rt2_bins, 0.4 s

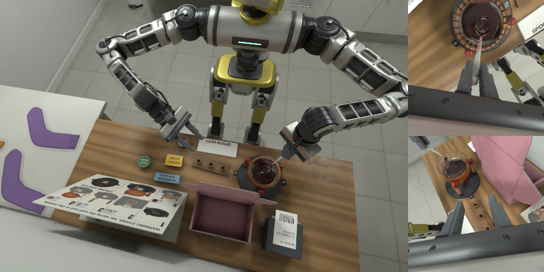R 438 -120 248, 29 73 -61, 93 -37 0, 42. L 404 186 212, 7 -7 -99, -74 -67 0, 12. Base. Camera 675 0 889, -38 -14 -91, -21 98 -6

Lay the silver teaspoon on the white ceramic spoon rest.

0 128 128 128 128 128 128 158 105 106 135 88 96 121 255 128 128 128
